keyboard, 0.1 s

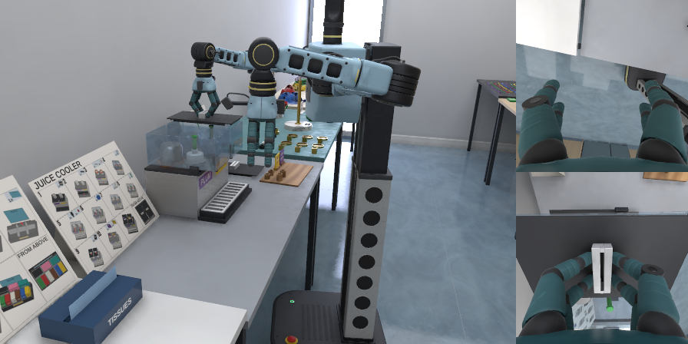R -190 351 1667, 1 100 0, 96 -1 -27, 18, tips 19 -17 130, 19 17 131, -19 17 130, -19 -17 130. L 13 300 998, 0 100 0, 8 0 100, 112, tips 19 66 131, 19 -66 131, -19 -66 131, -19 66 131. Base. Camera 677, 1 33 94, 100 -2 0

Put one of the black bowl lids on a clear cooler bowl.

R> d1 f1 x15 thumb -1 -1 0 middle 1 1 -1
